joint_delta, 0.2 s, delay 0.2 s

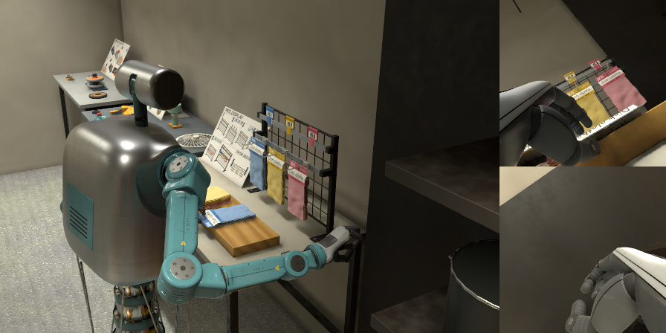R joints -49 40 50 116 22 7 38, 378 -565 263, 81 -14 -57, 56 -10 82, 6, tips 18 32 107, 18 62 108, 6 43 74. L joints -18 14 2 94 -31 43 50, 398 199 54, 74 -50 -45, -45 12 -88, 21, tips 15 -29 124, 21 -64 125, 4 -65 125. Torso joints 294. Base. Camera -649 -1353 1005, 59 71 -37, 77 -64 0

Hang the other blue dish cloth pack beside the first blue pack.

R500500500500500500500499t500499500i500500500m500500500 L493510496536498471515501t500500500i500500500m500500500
